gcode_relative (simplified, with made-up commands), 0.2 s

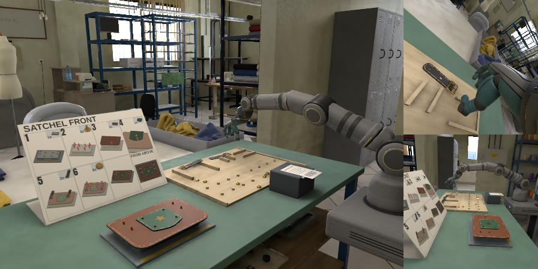R 721 -16 86, 4 -2 -100, 98 -21 4, 29, tips 13 11 90, 13 68 91, 5 37 62. Base. Camera -171 1021 450, 70 -67 -24, -69 -72 -1

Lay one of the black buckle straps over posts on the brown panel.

G91 G1 X7.5 Y-4.7 Z-18.3 A0.1 B0.1 C0.5 S28.3
